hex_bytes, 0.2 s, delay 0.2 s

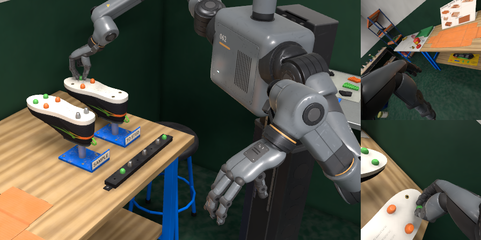R -340 782 1699, 0 100 0, -95 0 31, 9, tips 17 34 124, 24 58 124, 6 61 125, -13 40 62. L 142 596 751, 0 100 0, 89 0 45, 96, tips 17 13 122, 29 -106 123, 6 -107 125, -18 -107 121. Base. Camera 978, 2 49 87, 100 -5 0

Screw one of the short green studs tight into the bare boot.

7EE80A8207FA801ADBFFF80781B7F77F97F17F68007F27F88008077F4800800800800800800000800800800800800800800800800800800800800800800
